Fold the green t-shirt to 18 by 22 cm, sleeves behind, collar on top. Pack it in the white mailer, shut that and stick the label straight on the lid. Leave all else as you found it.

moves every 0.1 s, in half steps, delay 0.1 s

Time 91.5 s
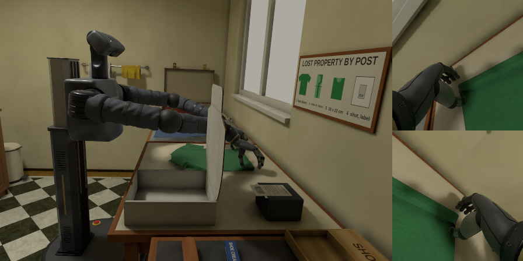C513 R569605528518595476597478487052t515514624i521581625m504582625r488579622l473581609e478549488 L567605604521598503403522486052t515485625i521419625m504418626r487421621l473419609e468548646

R515498502499500491500t501506500i500497500m500498500r500496500l500496500 L514498501502500492500t500495500i500503500r500505500l500504500
R514496503499500491500t501500500i500499500m500497500r500501500l500500501 L514498501500500493500t500501500i500501500m500501500r500501500l500501500
R515496502499500491500t501505500i500497500m500499500r500496500l500496500 L516496500500500493500m500502500r500499500l500499500
R515496502498500492500t500499500i501500500r500499500l500499500 L514496501502500492500t500501500m500501500r500499500l500501500e503498493
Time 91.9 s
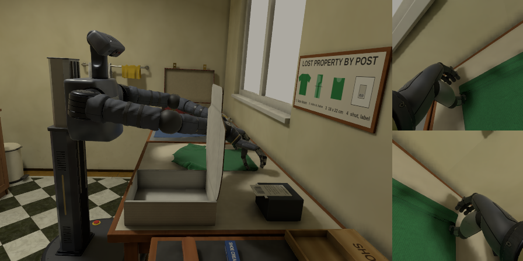C513 R573604528525594475595471487046t515517624i521578625m504579625r488578622l472579610e478550491 L571605604528596504405528486046t515482624i521422626m504421626r487423622l472421609e469550644

R515496502499500494500t500504500i500498500m500499500r500496500l500496500 L515496502502500492500i500501500m500502500l500499500
R514496501500500493500t499499500i500500501m500499500r500499500l500501500 L515496502500500493500m500501500r500502500l500502500
R514498501500500493500t500504500i500498500r500497500l500497500 L513498499500500493500t500495500i500503500m500502500r500506500l500505500
R515498502498498492500t500499500m500497500r500501500l500501500 L514496501500500493500t500498500i500502500m500502500r500502500l500501500
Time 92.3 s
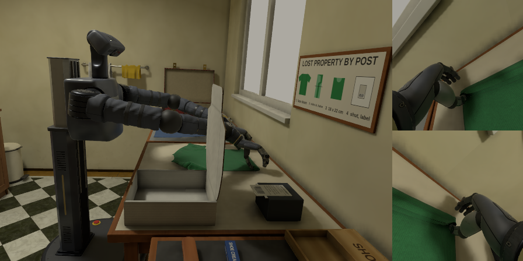C513 R577604528529592474593467487043t515519624i521577626m504578625r488574622l472577609e478550494 L574604604533594505407534486045t515483624i521423626m504423626r488423622l472422609e469550643

R515498502499500494500 L514498501500500493500t500493499i500504499m500503499r500505500l500504500
R513498502499500494500t500499500i500499500m500497500r500501500 L514498501501500495500t500501500i500501500m500501500r500499500l500499500
R513498502499500494500 L514498501501500495500t500501500m500501500
R512498500500500496500r500498500l500498500 L512498500501500495500t500502500r500499500l501500500
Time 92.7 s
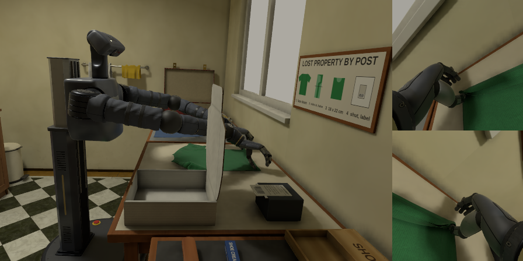C513 R580603529533591474592463488041t515519624i521575625m504575625r488575622l472577609e478551497 L577603604537593505408538487038t515478624i521426625m504425625r488428622l472425609e470551641

R508498502500500496500r500499500l500499500 L507498500t500501500m500501500r500499500l500499500
R505498501r500501500 L505498501501500497500
Rr500501500l500501500 Ll500499500
hold
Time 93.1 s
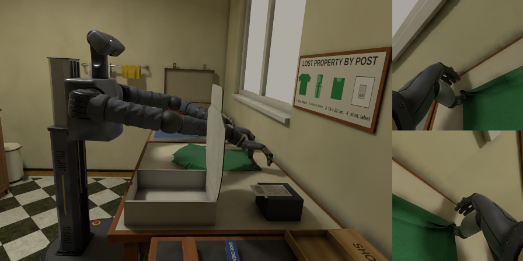C513 R582603529536589473591460488040t515519624i521574625m504574625r488574622l472576609e477552499 L579603604540591506409540487040t515480624i521426625m504426625r488426622l472423609e470552640

L500500500
hold
hold
R500500500501500502500r500497500l500497500 L500502500499500503500i500501500r500503500l500503500
R498502501502500503500t500507499i500496499m500498499r500494500l500494500 L497502499t500493499i500504499m500502499r500506500l500506500
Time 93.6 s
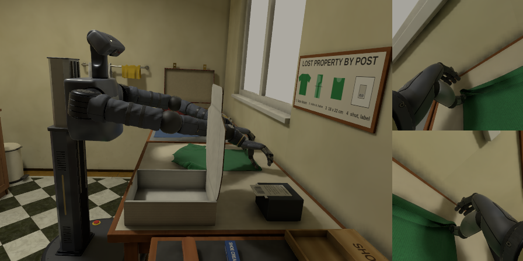C513 R582603529536589473591460488040t515519624i521574625m504574625r488575622l472577609e477552499 L580603604540591506409540487040t515480624i521426625m504426625r487425622l473423609e470552640

R498504501502500503500t500503500i500496500m500497500r500497500l500498500 L497502499499500503500t500497500i500504500m500503500r500503500l500503500
R497504499500500504500t500508499i500496500m500498500r500497500l500497500 L497502502499500505500t500494500i500504500m500502500r500504500l500504500
R497502499500500504500t501519495i499490498m500494499r500497500l500497500 L498502501499500505500t501483496i500509498m500505499r500503500l500503500
R497502499502500503500t500503500i500496500m500495500 L497502499500500504500t500498500i500504500m500504500
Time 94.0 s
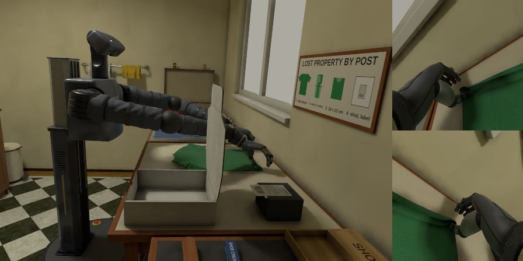C513 R582604529533591474592462487032t515524624i521570625m504572625r488570622l472573610e477552500 L579604604537593505408538487032t515476624i521430625m504428625r488430622l473428609e470551640

R497502499502500503500t500495501i500501500m500499500r500497500l500497500 L496504498500500504500t500502501m500504500
R496504500500500504500t500501500i500498500m500499500r500496500l500495500 L496502500499500505500t500501501i500500501m500500501r500503500l500504500
R496504500500500504500t500499501i500499500m500497500r500498500l500498500 L496502500t500501501m500502500r500502500l500502500
R497502502500500504500t500505500i500498500m500498500r500498500l500498500 L497502499499500503500t500495499i500503499r500505500l500505500
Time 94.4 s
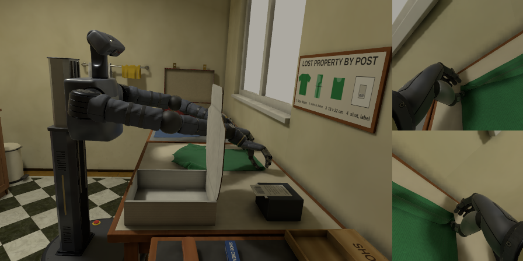C513 R581604529531592475593465487023t515529623i521566625m504568625r488566622l472568610e477552500 L578604604534594505407534487023t515472624i521434625m504432625r488433622l472431609e471551639

R497502499500500504500t501518495i500491498m500494499r500497500l500498500 L497502499499500505500t501484495i500510497m500506498r500503500l500503500
R496502500500500504500t504533486i499482494m500491497r500496500l500496500 L497502499499500505500t500498500i500503500m500504500r500504500l500504500
R496502500500500504500t504531484i499482493m500489496r500496500l501496500 L495502499500500504500t499502502m500503501r500503500l500503500
R497500502500500504500t503522488i499485494m500492497r500496500l501496500 L495502499500500504500t499505503i500499502m500502501r500505500l500504500
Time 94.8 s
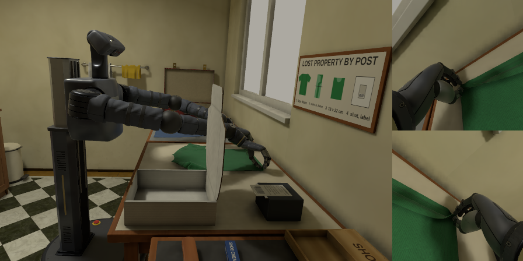C513 R580605529527593475594469487000t516546619i520559623m504559623r488562622l472564610e477552500 L577605604530595504406531486010t516463622i521440624m504437624r488438622l472437609e471551639

R497500502500500504500i500483494m500495499r500497500l500497500 L496500500499500505500t500500502i500502501m500504501
R496502500500500504500m500496499r500497500l500497500 L497500499t500496500i500504500m500505500r500505500l500505500
R496502500500500504500t505518490i499482493m500495499r500497500l500497500 L496500498500500504500t500495500i500506500m500505500r500505500l500505500
R496502500502500503500t505518490i498484494m501494499r500496500l500496500 L495502499500500504500t500494500i500505500m500506500r500505500l500505500
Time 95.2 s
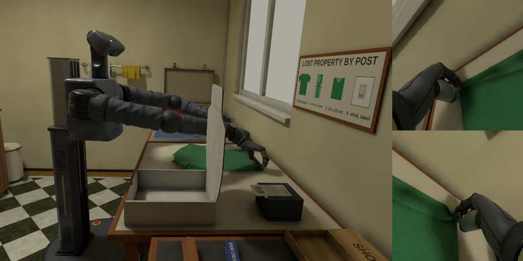C513 R579606529524594476595472487000t514551617i522555623m504555622r488557622l472560610e477552501 L576606604527596504405528486007t515464625i521442625m504442626r488444622l472442609e471550639

Rt506519489i499484493 Li500505500m500505500r500505500l500505500
Rt506520489i499483493m501493498r500497500l500497500 Lt500495500i500506500m500506500r500505500l500505500
Rm500492497r500497500l500497500 Lt500494500i500506500m500506500r500505500l501505500
Rt505519489 Li500507499m500506500
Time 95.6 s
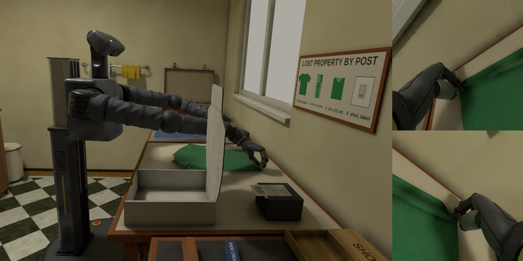C513 R579606530523594476595474486000t514553617i522551623m504555623r488554622l472556610e477552500 L576606604526597504404526486000t515460625i521447626m504448626r487450622l472447609e471550639

Rt509521487i502484492m501490496 Lt500492498i500505498m500502499
Ri502485493r500499500 Lt502479491i499512495m500506496l500501500
Rt505490506i503504502m501498501r500496500l500496500 Lt505463483i497520491m501511494
Rt503491506i501502503m501497501r500495500l500495500 Lt507458476i496525487m502514493
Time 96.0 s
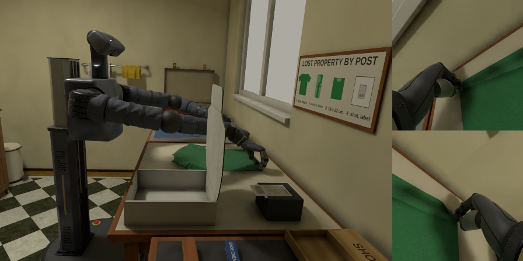C513 R579606530523594476595474486000t513553618i521549623m503555624r488551622l472553610e477552500 L576606604526597504404526486000t514455624i522450626m503451625r487453622l473451609e471550639

Rt502492506m501496501 Lt507461477m502513493
Rt502495504i499496500m500495500 Lt507463478
Rt502497503i499494499m500493500 Li496522488
Rt503499501m501496498
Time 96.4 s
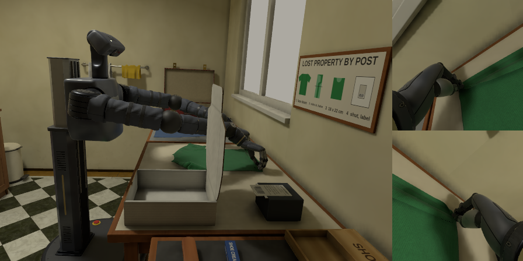C513 R579606530523594476595474486000t513550622i522553626m504554627r488547622l472549610e477552500 L576606604526597504404526486000t513450623i522452625m504451626r487453622l473451609e471550639

Rt504513494i498486494m501490495
Rt506530485i497478490m502486493 Lm501514492
Rt508536479i496475487m502483491
hold
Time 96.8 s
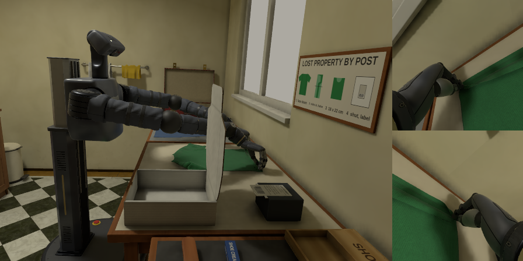C513 R579606530523594476595474486000t512551623i521550625m504553627r488547622l472549610e477552500 L576606604526597504404526486000t513450623i522452625m504451626r487453622l473451609e471550639

hold
R499496498 L499496498
R499490498 L497492499
R499484498 L497486502e500486507
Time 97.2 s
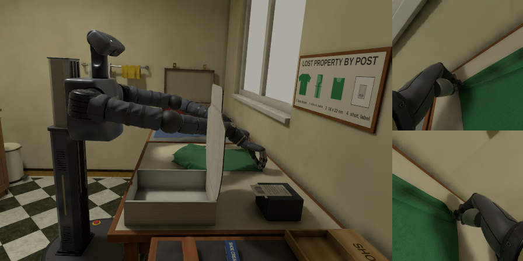C513 R579606530523594476595474487000t513553622i522548625m503553627r488547622l472549610e477552500 L576606604526597504404526486000t513450623i522452625m504451626r487453622l473451609e471550639

R497482499498500501500 L497482502
R497480499 L496478500
R497476499 L496474500
R496474498e503480489 L496476500498502501500
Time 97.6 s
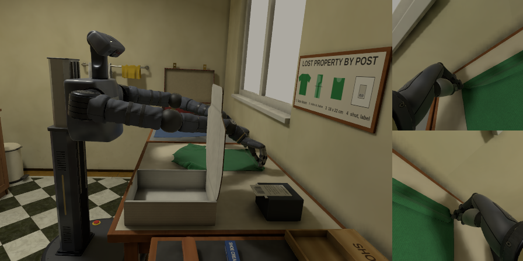C513 R578601529523594476596474487000t513553622i522548625m503553627r488547622l472549610e478549498 L575601604526597504404526486000t513450623i522452625m504451626r487453622l473451609e471547641

R499484498501500502500t502493502i499501500m501497498r500502500l500501500 L497484499t502507501i499498500m500499499r500496500l500496500
R500494500t502490502i499502501m501498498r500504500l500504500 L498494501500500500500
Li499499500
Rt503501499i499496498m501495497 Lt503487493i499509496m500504497
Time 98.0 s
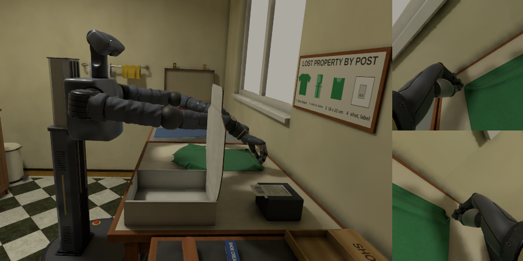C513 R578598529522595476596475487000t512550623i522550625m503553627r488548622l472550610e478547497 L574598604526597503404526487000t513453623i522449626m504449626r487450622l473448609e470545642

R500500500t504508496i499493497m501494497 Lt503484492i499511496m500505497
Rt503508496i500494498 Lt502491496i500507498m500503499
Rt502504497i500497499m500495497 Lt501500500i500502500m500501500
Rt501497500i500501500m500497498 Lt501503500i500499500m500500501
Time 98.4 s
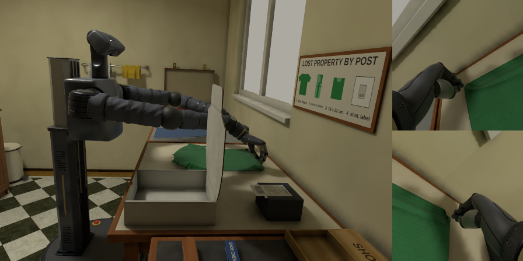C513 R578598529522595476596475487000t512550622i522548625m504553627r488551622l472553610e478547497 L574599604526597503404526487000t513452622i523450625m503449625r487449622l472447609e470545642

Rt501494501i500503501m500498499 Lt500505500i500499500m500499500
Rt501497501i501503501 Lt500503500m500499500
Lt501499500i500498501
Ri501502501m500499500r500501500l500501500 L499500498t501499500i501495502
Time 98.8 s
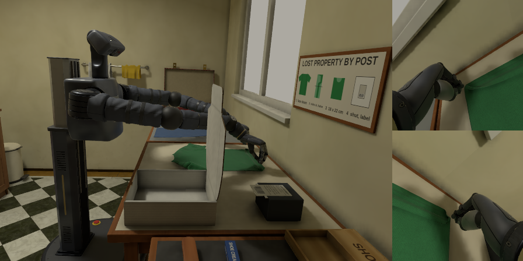C513 R578599529522595476596475487000t512547621i522548625m503552626r488551622l472553610e478547497 L574599605526597503404526487000t512457622i522452625m503449626r487449622l472447609e470545642

R497500502501500497500t500493501i501505502m499502500r500503500l500503500 L495500496t501503500i501494501m499498500r500498500l500498500
R495500503502498496500t500487501i502510502m499506500r500507500l501505500 L491500494501500497500t501509501i502491502m500494500r500494500l500495500
R492502502501496495500t500486502i502511503m499508501r500507500l501505499 L488502491501502495500t501510501i500493500m500493500r500493500l500495500
R492504502502496492500t500489501i501511501m501507500r500507500l500506500 L487504489500502493500t501509501i500492500m501493500r500492500l499492500
